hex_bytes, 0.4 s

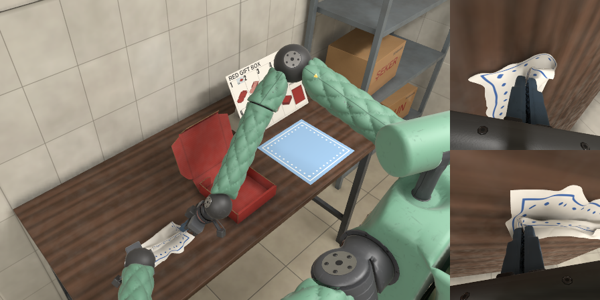R -148 1173 879, -59 78 18, -32 -3 -95, 2. L -284 1178 756, -20 79 58, -47 -60 65, 2. Base. Camera 1214, 0 68 74, 100 0 0

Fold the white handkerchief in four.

8ED83A87C7D4752773FE881375686874A7B18AAFFF800800800
